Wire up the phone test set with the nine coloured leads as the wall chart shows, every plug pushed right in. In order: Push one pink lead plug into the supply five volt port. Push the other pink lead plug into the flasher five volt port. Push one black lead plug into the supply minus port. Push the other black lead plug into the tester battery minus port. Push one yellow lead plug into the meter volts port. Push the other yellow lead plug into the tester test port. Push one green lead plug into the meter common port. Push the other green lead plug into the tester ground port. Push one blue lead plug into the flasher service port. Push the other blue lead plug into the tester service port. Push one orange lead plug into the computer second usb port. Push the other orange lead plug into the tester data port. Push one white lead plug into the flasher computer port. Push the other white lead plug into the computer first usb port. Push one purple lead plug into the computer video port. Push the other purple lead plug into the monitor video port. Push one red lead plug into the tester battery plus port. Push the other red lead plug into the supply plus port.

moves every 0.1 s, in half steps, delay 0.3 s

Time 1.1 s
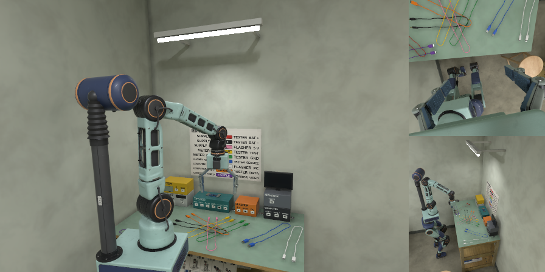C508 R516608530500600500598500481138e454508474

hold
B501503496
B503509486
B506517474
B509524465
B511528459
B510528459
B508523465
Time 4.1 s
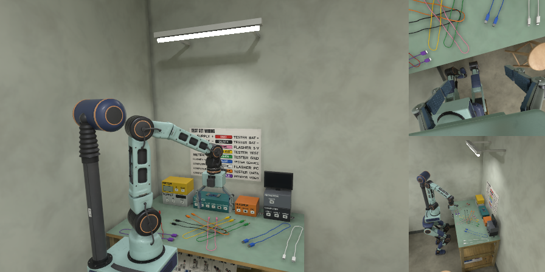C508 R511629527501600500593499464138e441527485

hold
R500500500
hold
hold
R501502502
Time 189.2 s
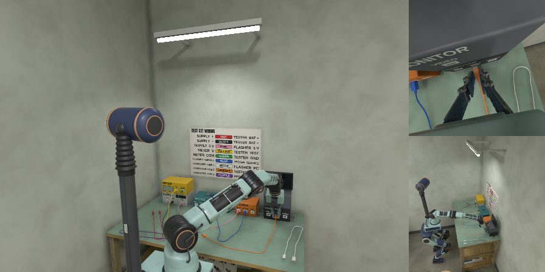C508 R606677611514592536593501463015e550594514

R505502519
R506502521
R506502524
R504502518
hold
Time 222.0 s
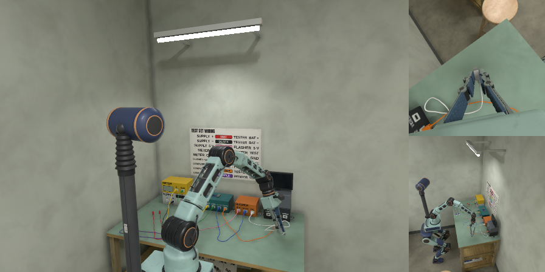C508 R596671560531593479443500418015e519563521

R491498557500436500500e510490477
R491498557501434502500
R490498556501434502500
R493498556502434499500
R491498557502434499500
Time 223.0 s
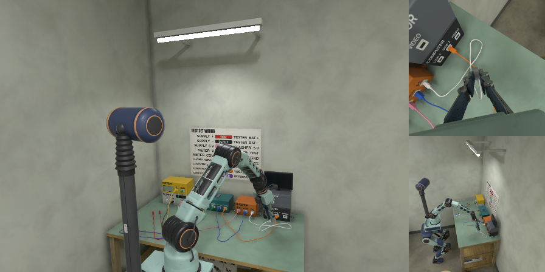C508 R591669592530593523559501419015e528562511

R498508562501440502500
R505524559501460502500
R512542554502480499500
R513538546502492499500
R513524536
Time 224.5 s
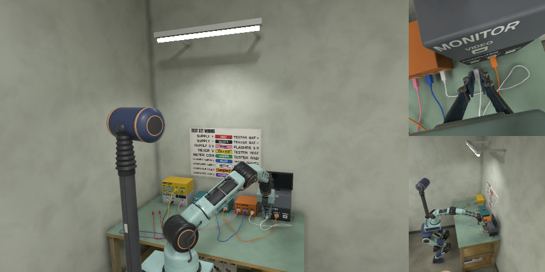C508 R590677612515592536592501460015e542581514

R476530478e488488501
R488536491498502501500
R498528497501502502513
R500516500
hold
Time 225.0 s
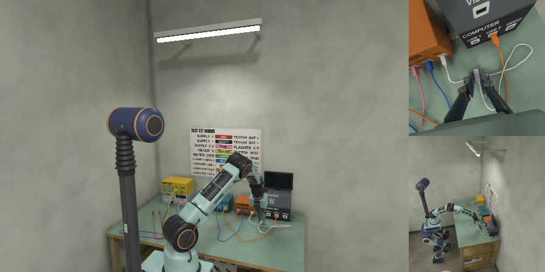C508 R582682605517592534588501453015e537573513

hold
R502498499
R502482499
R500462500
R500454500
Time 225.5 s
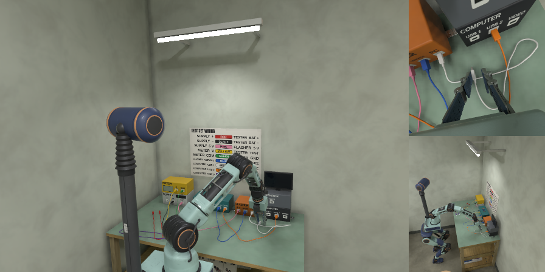C508 R581684605517592534588501452028e538573513

R500460500
R501476502
R501490502
R500498500
hold
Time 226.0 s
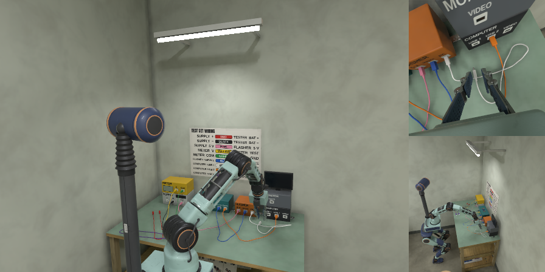C508 R582675605518592534588501452028e536570511

hold
hold
R494508505489502506492
R489518509482504509490
R489532509483502508500
R492540503489502506500
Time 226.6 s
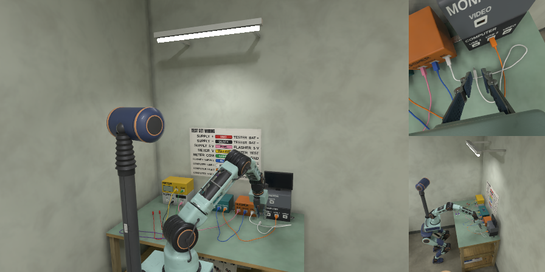C508 R582674605517592534588501452028e536569510

R498538501
R500526500
R500512500
hold
hold
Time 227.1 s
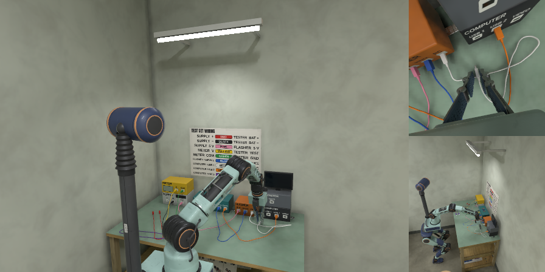C508 R580682606512597523587501450018e537577518

R500500500500500500482
hold
hold
hold
hold
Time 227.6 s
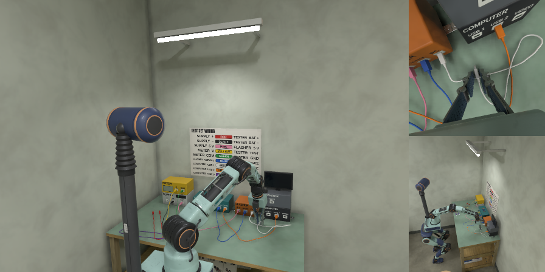C508 R580684606512597523587501450016e537578519

hold
R500496500
R498484501502496499500
R495472504503492498500
R492476506505482496500
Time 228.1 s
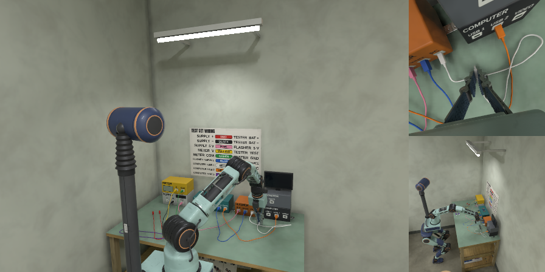C508 R580684606512597523587501450008e537578519

R486492508508474497500
R484500512510470497500
R484502512510470497500
R486510511510472497500e526512475
R487518510509476498500e527518479
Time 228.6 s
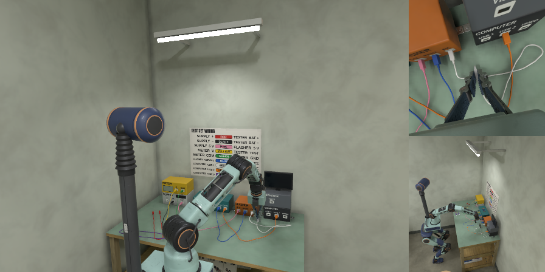C508 R577679608511595529593500464008e537575515

R494522505506486501500e518516491
R498520501503496500522e507510499
R500514500
hold
hold
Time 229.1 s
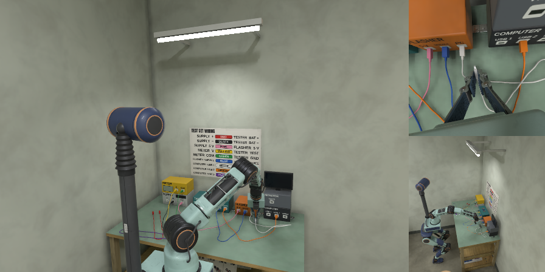C508 R574683610506592538599500483008e543578511

R499500498498500501500
R500482500494500502500
R501464502490500503500
R500454503488500501500
R500460503490500500500
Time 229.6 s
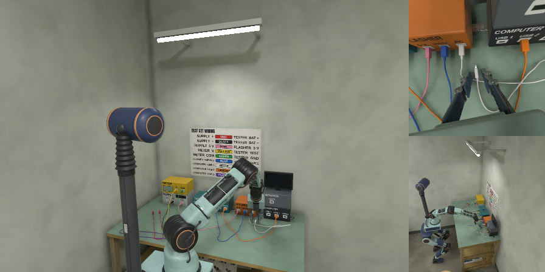C508 R574683610506593537599501483030e543578511

R498476501
R500490500497500500500
hold
R501500502
hold
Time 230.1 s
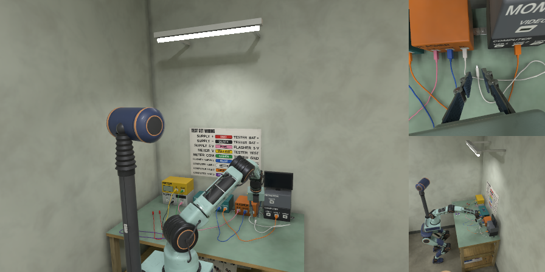C508 R574674610505595530599500483030e540577513

hold
R498508501507510499492
R498518501512520499488
R500532500512522499500
R498542501509516498500
R498538501
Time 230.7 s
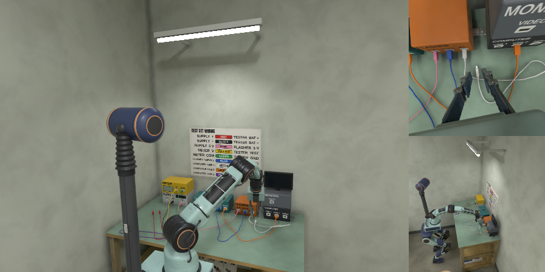C508 R574675611507594532598500478028e539575513

R500528500502502499500
R502514499
hold
R500500500
R500500500500500500482
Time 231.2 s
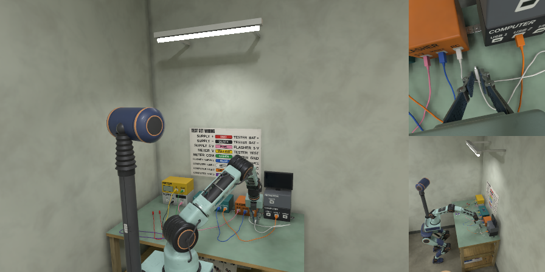C508 R574684611511592536595501469018e539576514

hold
hold
hold
hold
hold
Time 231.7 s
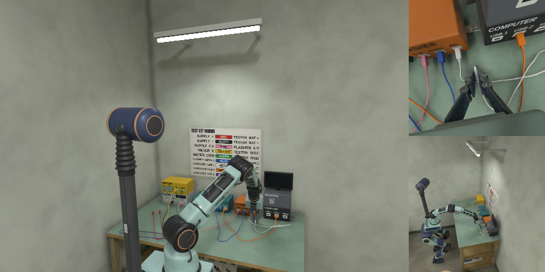C508 R574684611511592536595501469009e539576514

R500496500
R500476500
R498454501500498500500
R493444501500486500500
R486450501500474500500
R482470504500464500500
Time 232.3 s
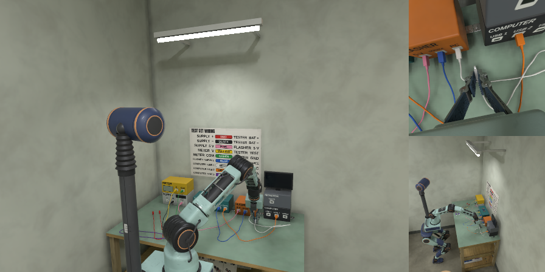C508 R574681611511592537595501469008e538574513

R481488505500460500500
R480500503498462501500e532528485
R480502503501462502500e530530487
R480500503501460502500e525528493
R480500503500460500500e520528497
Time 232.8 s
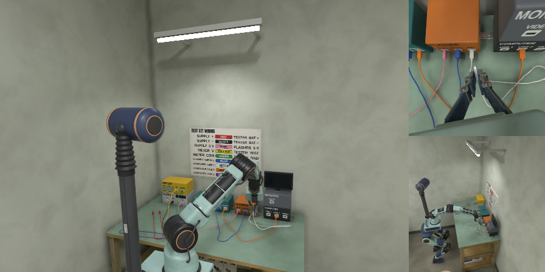C508 R571672611503592538600500493008e541574508

R481500505500462500500
R478502504500462500500
R480500503500462500500
R480500503500462500500
R479502506498462501500
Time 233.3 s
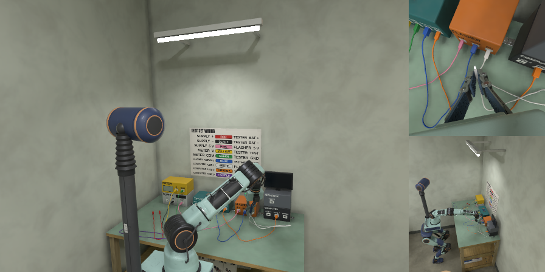C508 R565672612489592536596500529008e547582507

R479502506500462500500
R478510504500462500500
R481518502500466500500
R488536504500478500500
R494548502500490500500
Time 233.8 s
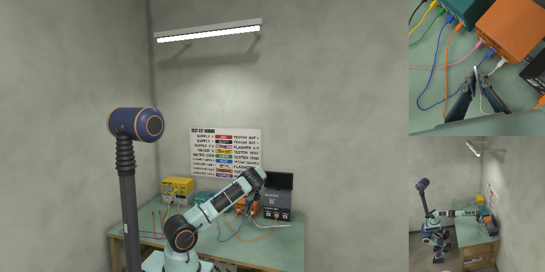C508 R560672613477593530579500561008e549589511

R500546500
R500534500500500500522
R500518500
hold
hold
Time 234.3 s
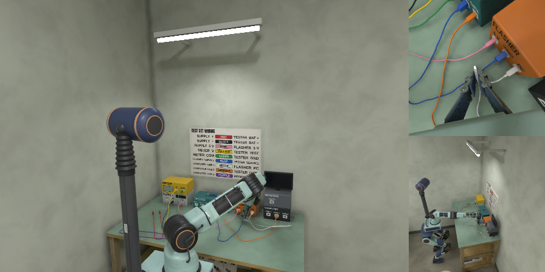C508 R557683614472593525567500574008e550598515

hold
hold
R500498500
R500480500498500497500
R498462501494500492500
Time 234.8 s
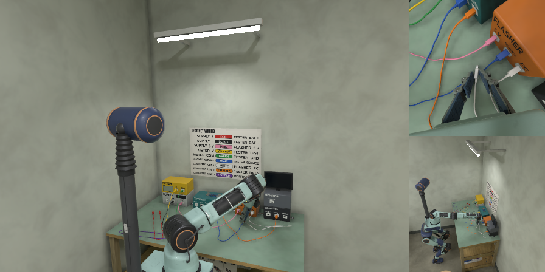C508 R557684614472593525567500574028e550598515

R498454504493500491500
R498462501492500493500
R500478500495500496500
R498490501
hold
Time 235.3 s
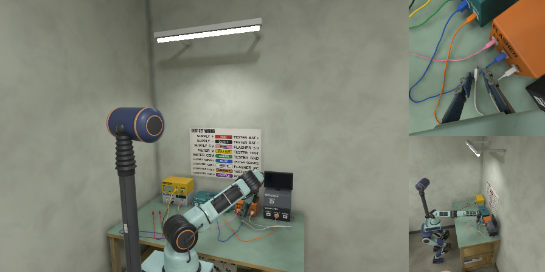C508 R557677614476595522567499574030e548593517

hold
R497502500505506494500e505484484
R494506499507514487496
R492504496509518483500
R490506497511520481500
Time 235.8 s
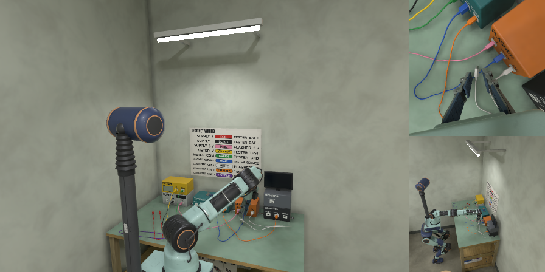C508 R557674614478595520567500574030e546592518

R492508496511520481500
R490508497509520483497
R490508497508520481500
R490508497508520481500
R492510499506518482500
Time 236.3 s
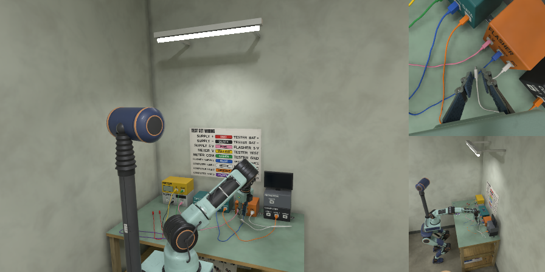C508 R555676614497595530577483562026e543579512

R496514501505516484500
R500518503503510490500
R505520504500504497497
R507514499500502500497
R501504502500500500479
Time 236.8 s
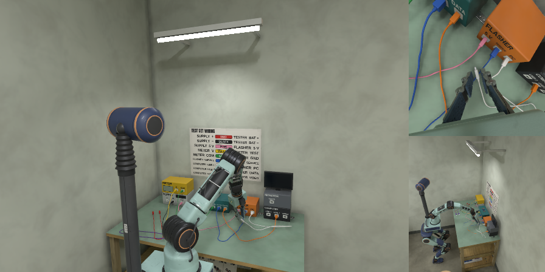C508 R552679614518592536582466546023e530567516

hold
R500500500
hold
R502496499
R504480495
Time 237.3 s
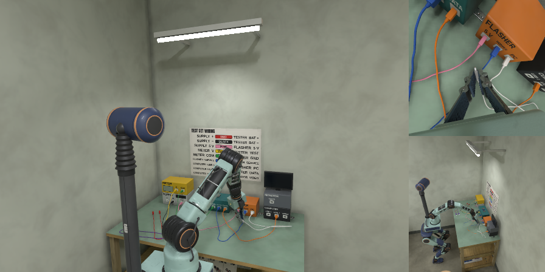C508 R553682614520591536582465545009e529568518

R506460488500502500500
R511442471502510499500e490464465
R517436454500522497500
R526448426500540497500
R532466404501558494500
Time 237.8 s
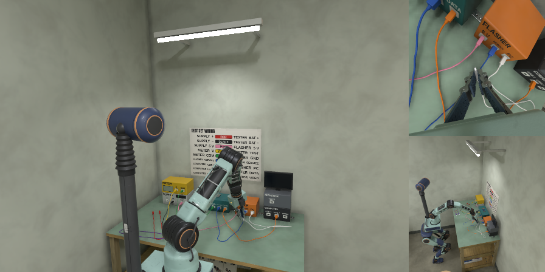C508 R553678613520591536583465544008e528566515

R536480396501564492500
R538484399499566488500
R543492406497566487500e462484504
R548500415496564485500
R552510424492562483500
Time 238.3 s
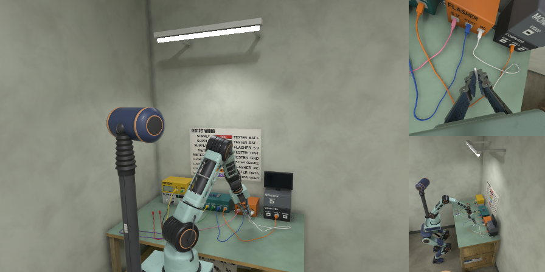C508 R560666592536589526592460508008e515551506

R556516431491562482500
R556522439488558481500
R559524442486556483500
R565528447486554483500
R570530453486548485500
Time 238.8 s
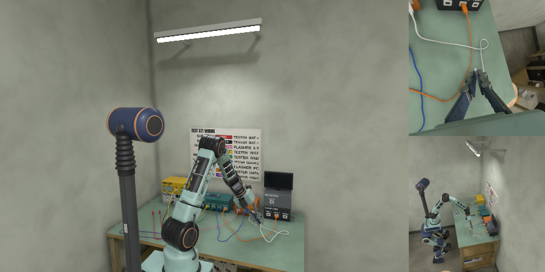C508 R575667568556583491572447455008e511553514

R569530472490532490500
R567528488495516494500
R556522500
R542518505500500500500
R522508506
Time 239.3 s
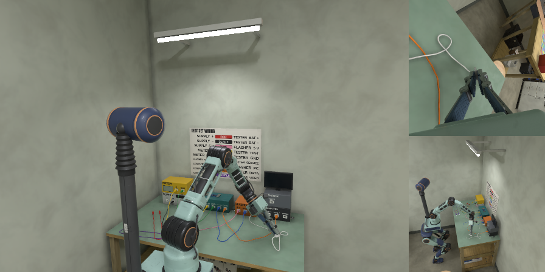C508 R591674557554574460544435438008e518567526

R508504501
hold
hold
hold
R490500497500488500500
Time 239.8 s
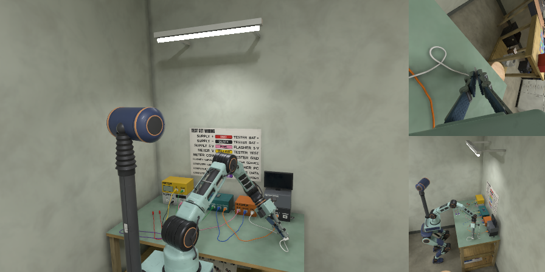C508 R600678557554573458542434438008e524574528

R479502493500476500500e484464479
R473500491502466499500e476454473
R470502491500462500500e471452472
R467502490500460500500e469454473
R469502489498462501500
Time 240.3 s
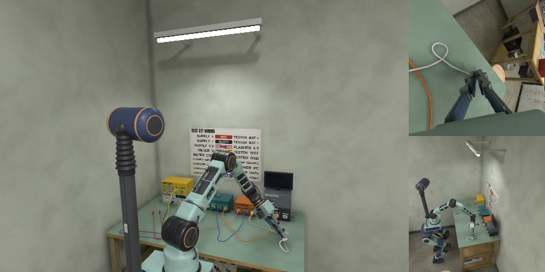C508 R598678556558573463547434442008e522570526

R470502488498462501500
R469504489500462500500
R470506488500464500500
R473510491500466503500
R484520495500480503500
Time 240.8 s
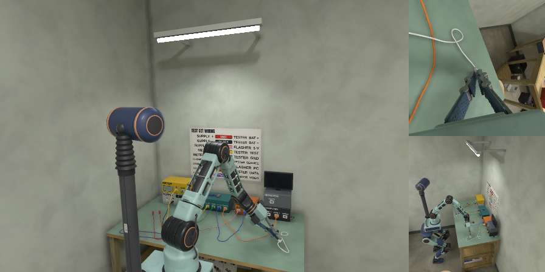C508 R590679554568572487564433463008e513558519

R495524496500492500510
R502516499499498498508
R503500498500500500509
R496496501
R488496504500500500504
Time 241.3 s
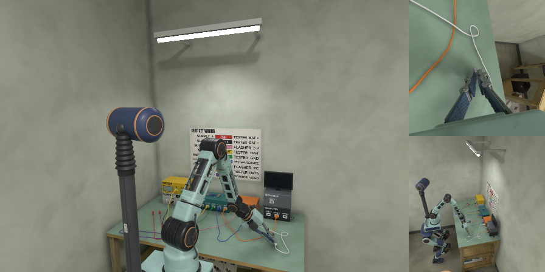C508 R585683552569573503571433479009e511555516

R482494506
R481490505500500500506
R487480503502500506500
R493472501504500515500
R502476496508500524500
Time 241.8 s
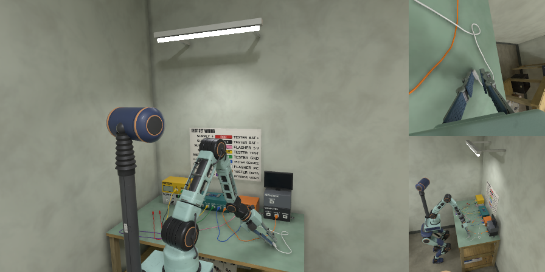C508 R583682553569572503571433479021e510554516

R508486497513498533500
R512492496515498536500
R512494496514498535503
R515494496514496535500e564502420
R515494496515496536500e570512418
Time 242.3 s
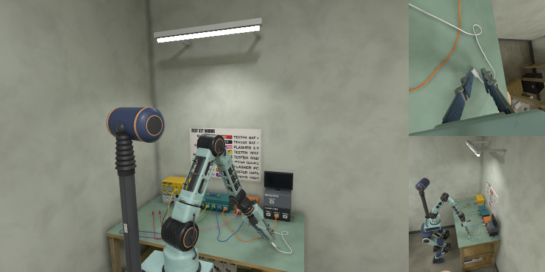C508 R581677552556583508581447476027e509548506

R512494496514498537500e573522415
R510496497515498536500e574532417
R508498497513498530500
R505498496510498523500
R502498499507500515500
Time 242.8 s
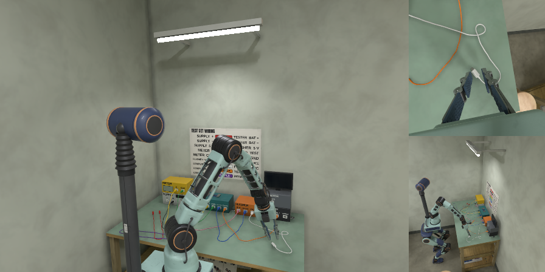C508 R585675551527594520594479472030e525550486

R502500499503500508500
R500500500
R500500500501500502500
hold
hold
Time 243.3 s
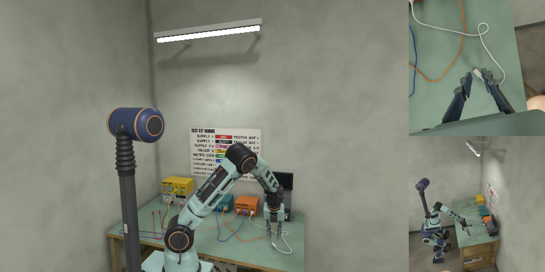C508 R587674550509595528596499472030e535555475

R501502502496494501497
R500506500493490501494
R500508500491486502500
R498508501490484503497
R501506502488482501500
